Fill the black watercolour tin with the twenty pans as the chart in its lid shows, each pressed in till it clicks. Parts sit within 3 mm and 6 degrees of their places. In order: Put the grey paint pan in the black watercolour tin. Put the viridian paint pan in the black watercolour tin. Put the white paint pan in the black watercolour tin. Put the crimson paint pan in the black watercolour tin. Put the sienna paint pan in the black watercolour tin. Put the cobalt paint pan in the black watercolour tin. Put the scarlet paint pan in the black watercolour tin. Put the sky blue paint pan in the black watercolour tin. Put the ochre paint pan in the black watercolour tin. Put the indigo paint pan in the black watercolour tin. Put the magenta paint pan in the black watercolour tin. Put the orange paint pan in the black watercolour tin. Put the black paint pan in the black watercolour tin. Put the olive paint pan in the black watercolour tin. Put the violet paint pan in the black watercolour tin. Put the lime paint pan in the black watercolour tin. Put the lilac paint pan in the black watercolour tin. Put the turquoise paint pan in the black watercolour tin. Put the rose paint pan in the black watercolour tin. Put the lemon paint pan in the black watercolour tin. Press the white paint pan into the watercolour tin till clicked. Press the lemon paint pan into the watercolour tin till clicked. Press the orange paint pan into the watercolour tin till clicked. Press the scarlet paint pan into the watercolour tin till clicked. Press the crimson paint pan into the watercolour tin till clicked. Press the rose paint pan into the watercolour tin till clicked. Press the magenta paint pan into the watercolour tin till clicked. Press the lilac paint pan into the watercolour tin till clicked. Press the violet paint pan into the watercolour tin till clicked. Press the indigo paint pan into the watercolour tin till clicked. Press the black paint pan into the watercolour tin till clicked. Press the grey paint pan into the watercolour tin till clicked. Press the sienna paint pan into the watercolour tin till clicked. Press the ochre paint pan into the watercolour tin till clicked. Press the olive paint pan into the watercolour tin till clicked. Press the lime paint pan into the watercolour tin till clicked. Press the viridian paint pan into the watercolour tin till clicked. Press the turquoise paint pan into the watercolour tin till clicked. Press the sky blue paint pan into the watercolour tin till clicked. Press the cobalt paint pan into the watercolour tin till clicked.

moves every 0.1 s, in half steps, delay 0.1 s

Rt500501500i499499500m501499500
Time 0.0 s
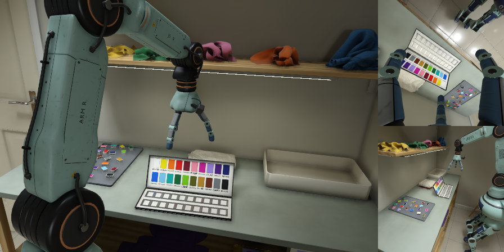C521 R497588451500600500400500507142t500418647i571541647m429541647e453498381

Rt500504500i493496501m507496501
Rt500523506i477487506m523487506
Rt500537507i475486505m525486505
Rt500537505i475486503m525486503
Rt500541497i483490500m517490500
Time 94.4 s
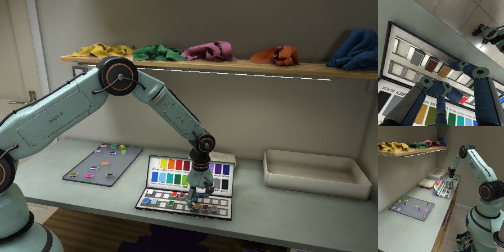C521 R511657460501600500402501517046t500528602i528516647m472516647e450539436

R419468520
R401480526
R397492525499500502500
R396498527
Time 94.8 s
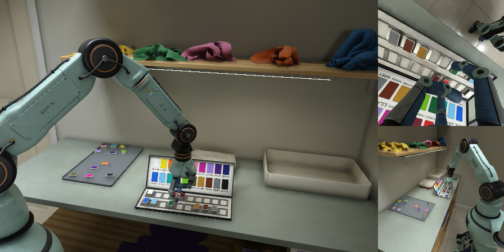C521 R493651465501600500402501517046t500528602i528516647m472516647e440527438

R397500530
R400500536499504502500
R403500543499510502500
R409500553502522501500
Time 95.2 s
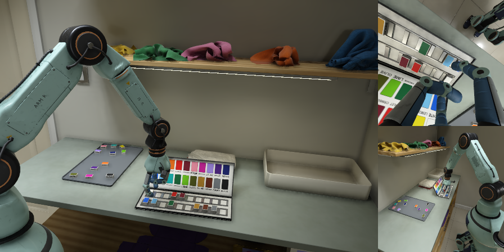C521 R470651472501600499402501519046t500528602i528516647m472516647e428520442

R412500562502530501500
R421500567499534502500
R426500575499536502500
R434500582502534501500
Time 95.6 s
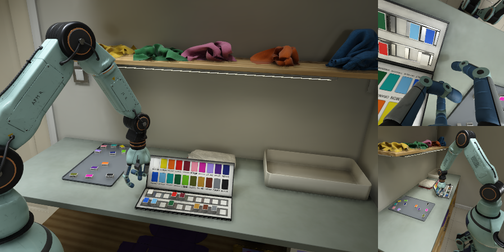C521 R452651486501600499409501541046t500528602i528516647m472516647e418518448

R439500587502534501500
R444500592502536501500
R446500591502536501500
R449502591500534500500
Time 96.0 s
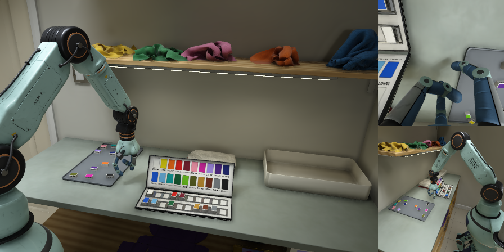C521 R438651506501600500423501564046t500528602i528516647m472516647e411521456

R448502592500534500500
R447500594502536501500
R447500594502536501500
R449500591502534501500
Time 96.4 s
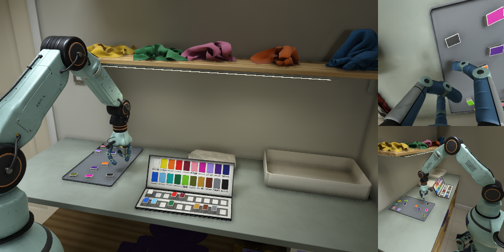C521 R426651526500600499443501582046t500528602i528516647m472516647e405528466

R451500592502534501500
R450502593502534501500
R448502592502534501500
R451504587503532499500
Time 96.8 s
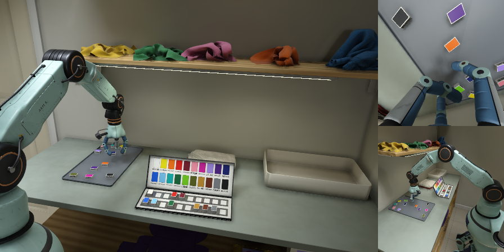C521 R415651547500600499466500594046t500528602i528516647m472516647e399539475

R456506579503528499500
R467510557502518501500
R481514533
R494510515502502501500
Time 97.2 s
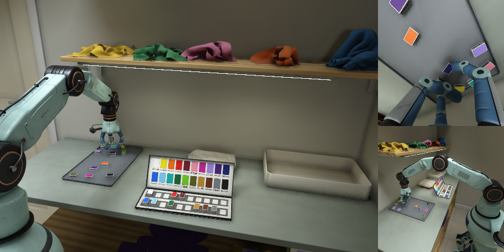C521 R406653562500600500483500599046t500528602i528516647m472516647e394553483

hold
hold
hold
R499512502
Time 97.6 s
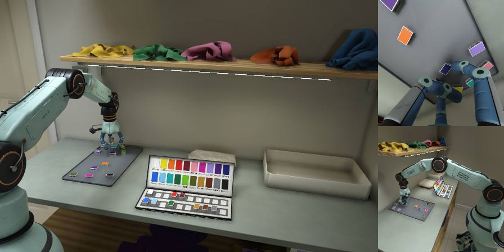C521 R406654563499600500484499599046t500528602i528516647m472516647e394556484

R498526503499498497500
R499530502
R500524500
R503514499
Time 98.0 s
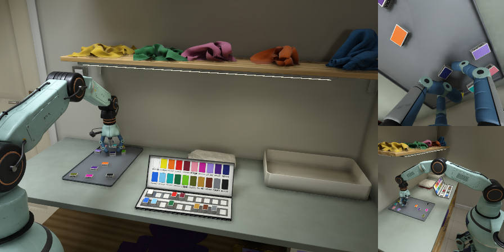C521 R405658563501600500483500599046t500528602i528516647m472516647e394559485

hold
R500500500
hold
Ri492495500m508495500
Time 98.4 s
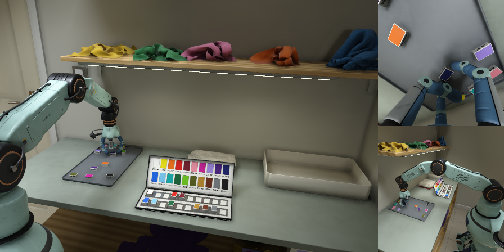C521 R406660563501600500483500599046t500528602i528516647m472516647e394560486

hold
hold
hold
Ri496498499m504498499
Ri494498499m506498498
